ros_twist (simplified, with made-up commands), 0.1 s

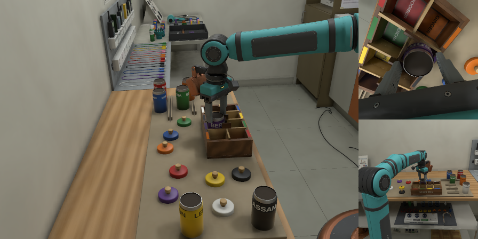R 691 9 967, 0 -1 -100, 45 89 -1, 63. Camera 497 961 1466, 29 -84 -47, -95 -30 -5

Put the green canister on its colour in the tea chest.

twist: {linear: {x: 0.015, y: -0.015, z: 0.094}, angular: {x: 0.00, y: 0.00, z: 0.00}}
gripper: {position: 0.063}
